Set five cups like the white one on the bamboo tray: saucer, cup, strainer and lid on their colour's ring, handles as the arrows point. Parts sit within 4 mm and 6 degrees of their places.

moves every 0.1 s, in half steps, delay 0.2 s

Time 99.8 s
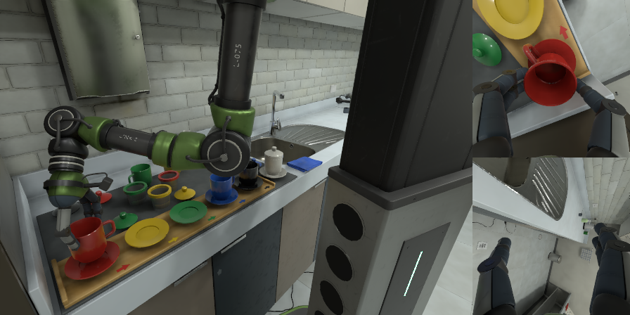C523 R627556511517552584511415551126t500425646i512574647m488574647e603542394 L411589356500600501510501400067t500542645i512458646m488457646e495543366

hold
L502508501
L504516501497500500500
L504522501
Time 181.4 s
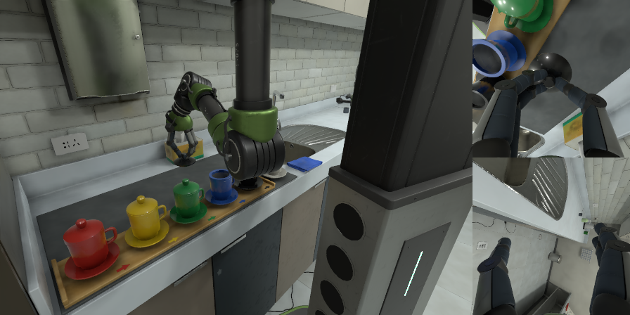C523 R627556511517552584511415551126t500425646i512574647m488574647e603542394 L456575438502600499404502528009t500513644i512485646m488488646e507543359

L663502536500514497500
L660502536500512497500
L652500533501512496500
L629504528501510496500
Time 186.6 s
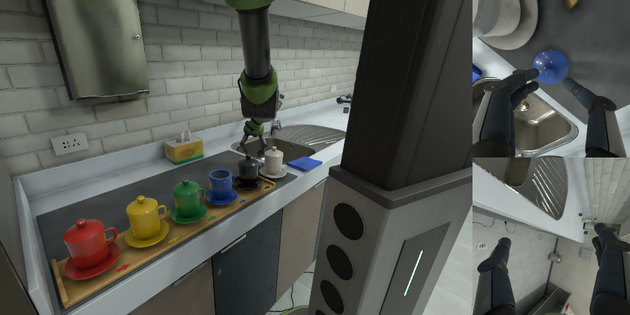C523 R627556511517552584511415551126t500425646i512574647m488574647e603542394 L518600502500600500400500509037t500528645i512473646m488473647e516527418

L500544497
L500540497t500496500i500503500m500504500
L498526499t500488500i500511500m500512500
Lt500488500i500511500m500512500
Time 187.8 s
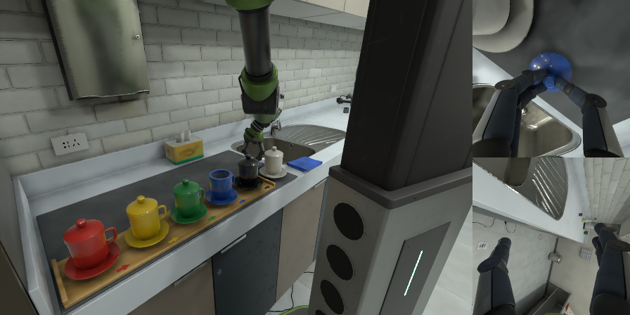C523 R627556511517552584511415551126t500425646i512574647m488574647e603542394 L518608502500600500400500509010t500513645i512485646m488488646e517525420

L500444497t500491497i500510497
L498418496t500493498i500508497m500506498
L496394489t500492497i500509497
L489384474t500490496i500510496m500507497
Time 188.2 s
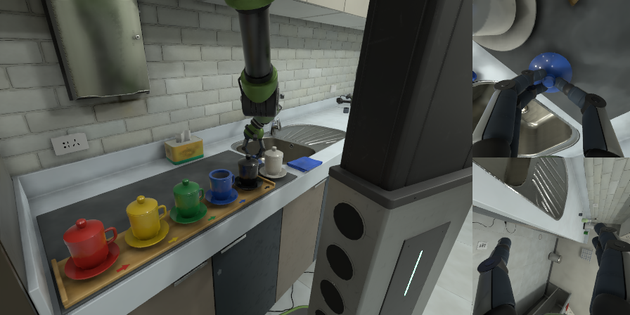C523 R627556511517552584511415551126t500425646i512574647m488574647e603542394 L518601502500600500400500509010t500513645i512485646m488488646e516527418

L476378448503500500500t500489495i500511496m500508497
L462378417t500488495
L448384389504500498500
L439394370504500498500i500512496
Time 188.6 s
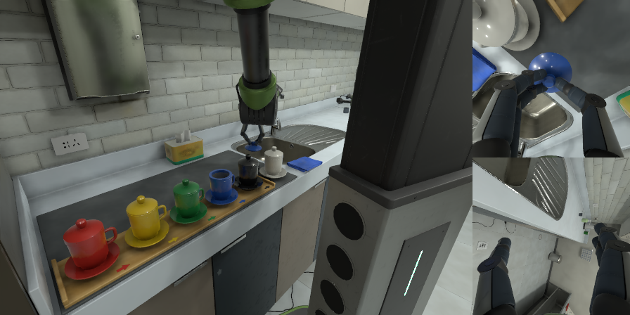C523 R627556511517552584511415551126t500425646i512574647m488574647e603542394 L515581495501600502400500509009t500513644i512485646m488488646e514533408

L434416357507500498500
L432436350506500499500
L430462346
L430484346498500499500
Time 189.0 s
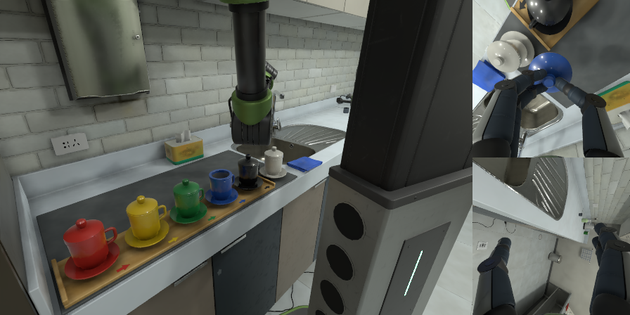C523 R627556511517552584511415551126t500425646i512574647m488574647e603542394 L507567476502600505400502509009t500513644i512485646m488488646e509539394

L429508348493500500500
L429528350488500499500
L431552357488500499500
L440568369492500497500
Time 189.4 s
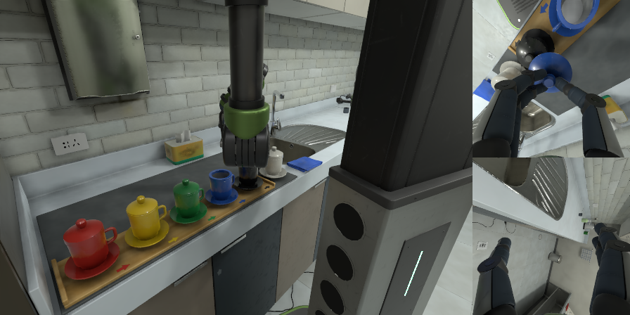C523 R627556511517552584511415551126t500425646i512574647m488574647e603542394 L494565448503600504400503509009t500513644i512485646m488488646e504543365

L455566397
L469550427
L484528458
L493512482497500500500
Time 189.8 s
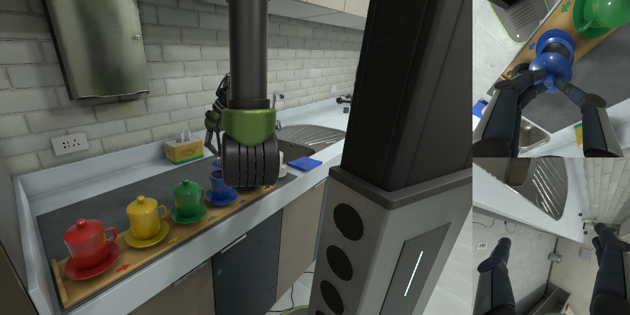C523 R627556511517552584511415551126t500425646i512574647m488574647e603542394 L485576429505600500401505509009t500513644i512485646m488488646e506541344

L499504494
hold
Lt500490496i500512495
hold
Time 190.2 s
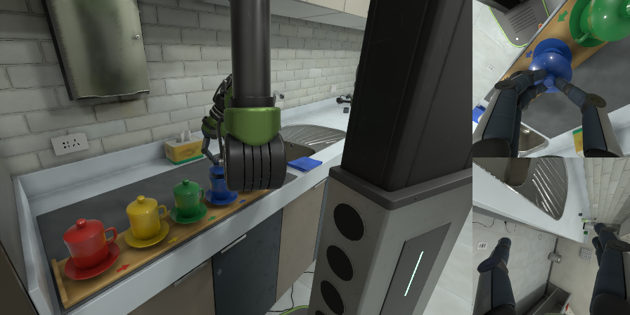C523 R627556511517552584511415551126t500425646i512574647m488574647e603542394 L484577427505600499401505509009t500513644i512485646m488488646e506540342

L500504500
L500514500
L499522502
L500524500
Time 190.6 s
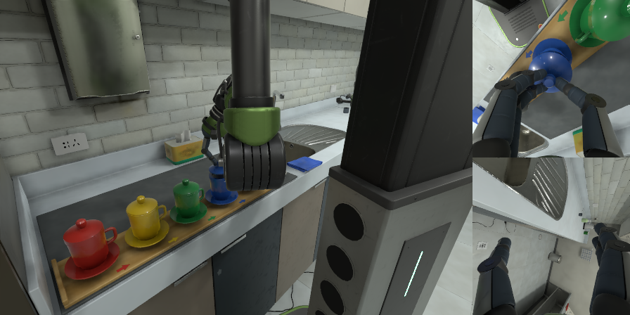C523 R627556511517552584511415551126t500425646i512574647m488574647e603542394 L484578427505600499401505509009t500513644i512485646m488488646e506540342

L498520499t500494498i500506498m500504499
L500512497t500499500i500501500m500501500
L500506497t500501500i500499500m500499500
L501502498t500503500i500497500m500497500
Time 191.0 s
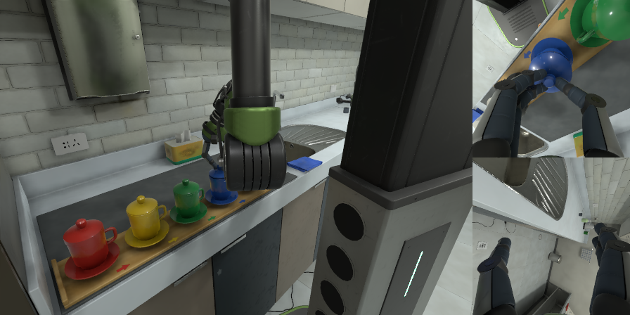C523 R627556511517552584511415551126t500425646i512574647m488574647e603542394 L484582427505600499401505509010t500514645i512484647m488488646e506540341

Lt500504500i500496500m500496500
L501498498t500509500i500492500m500490500
L500490497t500510500i500491500m500488500
L500480497t500508500i500494500m500491500
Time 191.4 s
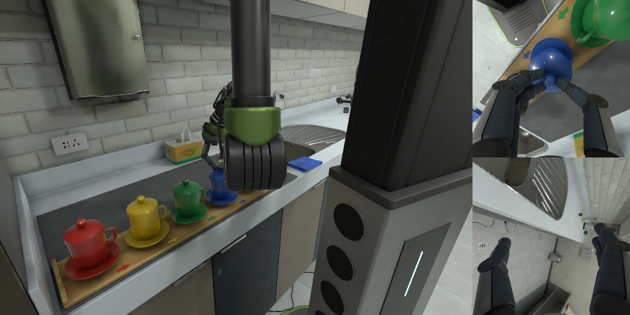C523 R627556511517552584511415551126t500425646i512574647m488574647e603542394 L484582427505600499401505509017t500517645i512481647m488485646e506540341

L496462502500498500500t500506500i500496500m500494500
L490440510t500512500i500490500m500488500
L474428528500494503500t500519500i500482500m500481500
L452432552500490503500t500520500i500480500m500480500
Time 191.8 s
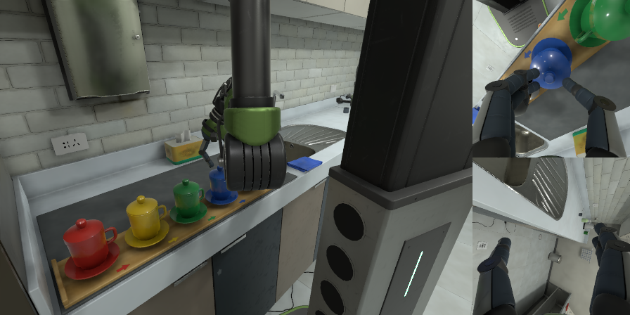C523 R627556511517552584511415551126t500425646i512574647m488574647e603542394 L484578427505600499400505509036t500527645i512473647m488474646e506540342

L431448573501486506500
L419470587501484506500
L423484580501484506500
L439494562501488506500
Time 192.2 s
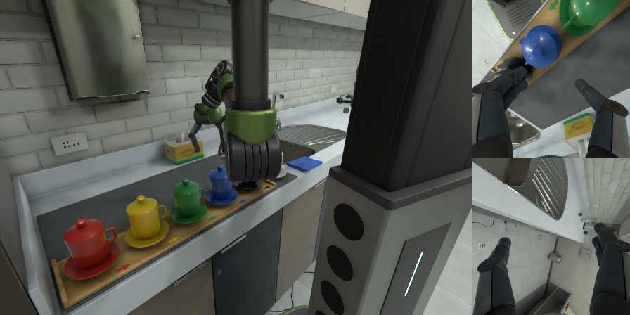C523 R627556511517552584511415551126t500425646i512574647m488574647e603542394 L474567438502600500400502502078t500548645i512453647m488453647e505543359

L463496537
L481498516
hold
hold
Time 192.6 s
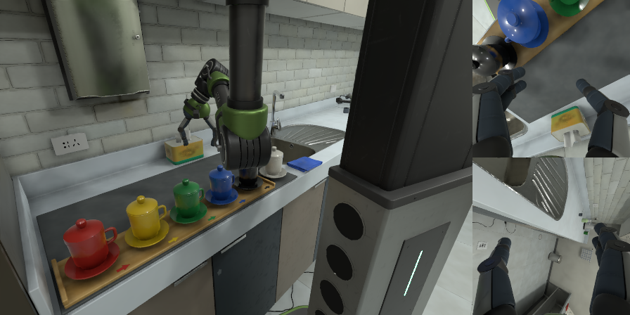C523 R627556511517552584511415551126t500425646i512574647m488574647e603542394 L465567447500600500400500496079t500549645i512452647m488453647e503543370

L501500498
hold
hold
hold
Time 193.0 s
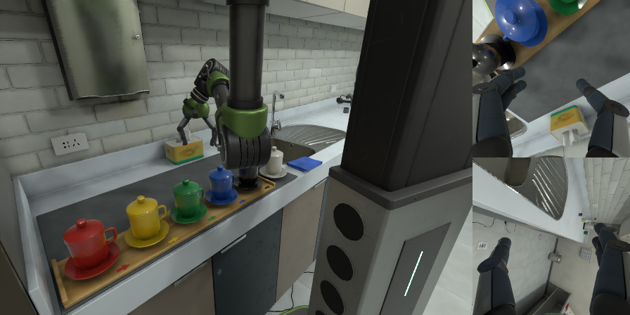C523 R627556511517552584511415551126t500425646i512574647m488574647e603542394 L465567447500600500400500496079t500549645i512452647m488453647e503543370

hold
L502498497
hold
hold
hold
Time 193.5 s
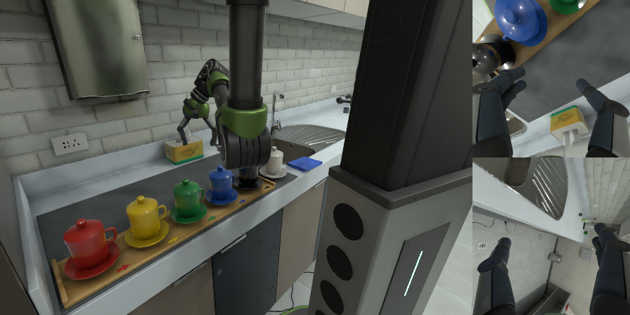C523 R627556511517552584511415551126t500425646i512574647m488574647e603542394 L465567447500600500400500496079t500549645i512452647m488453647e503543370

hold
hold
hold
hold
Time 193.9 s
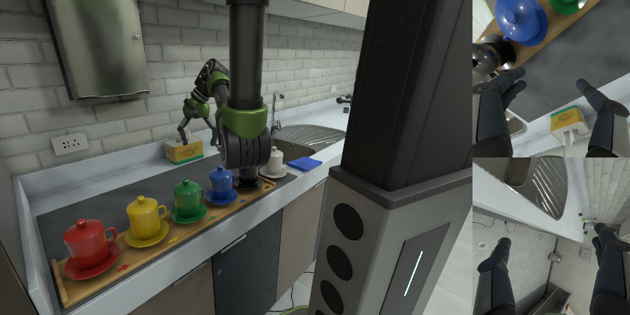C523 R627556511517552584511415551126t500425646i512574647m488574647e603542394 L465567447500600500400500496079t500549645i512452647m488453647e503543370

hold
hold
hold
hold
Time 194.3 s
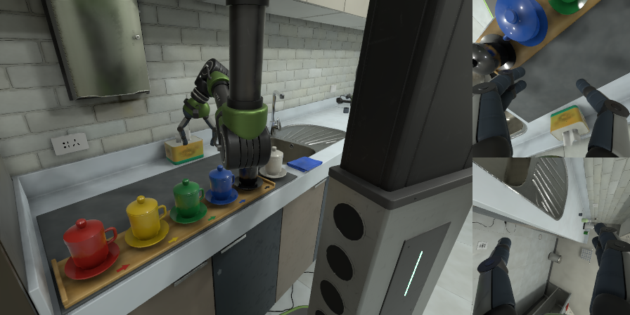C523 R627556511517552584511415551126t500425646i512574647m488574647e603542394 L465567447500600500400500496079t500549645i512452647m488453647e503543370

done
